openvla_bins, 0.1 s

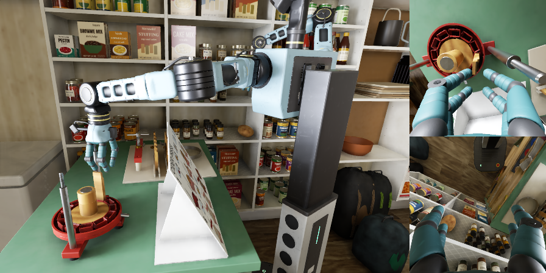R 265 -259 1291, -3 95 31, -81 16 -57, 112, tips 19 -66 131, 19 66 131, -19 66 131, -19 -66 131. L -314 87 758, -4 95 30, 12 -30 95, 18, tips 18 17 131, 19 -17 131, -19 -18 131, -19 17 131. Base. Camera 507, 3 -95 -31

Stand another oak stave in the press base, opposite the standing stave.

128 128 128 128 128 128 255 128 128 128 128 128 128 128 128 128 128 128 128 133 124 143 128 115 124 42 128 128 128 128 128 128 128 128 128 128 128 128 128 128 128
